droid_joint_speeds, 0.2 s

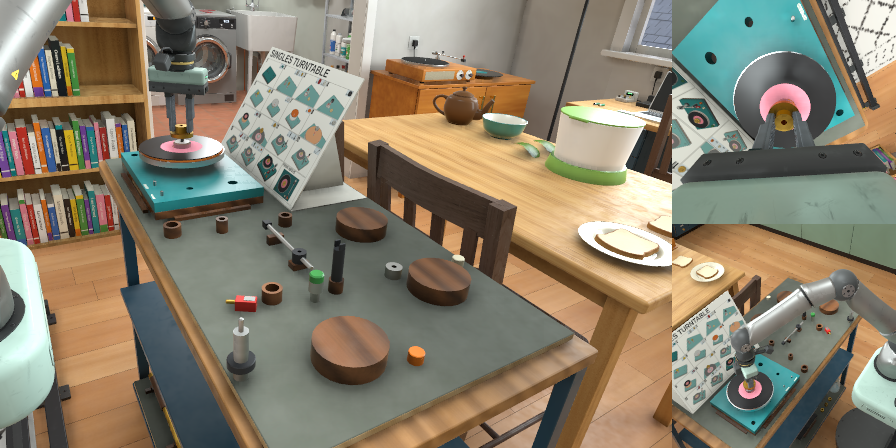R joints -34 40 20 79 -14 64 -3, 449 443 939, 0 0 -100, -87 50 0, 25. Torso joints 468. Base. Camera 155 -609 1249, 51 74 -44, 85 -53 8

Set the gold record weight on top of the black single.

[-0.01, 0.04, -0.01, 0.03, -0.01, -0.08, 0.01, 1.00, 0.000, 0.000, 0.000, 0.00]
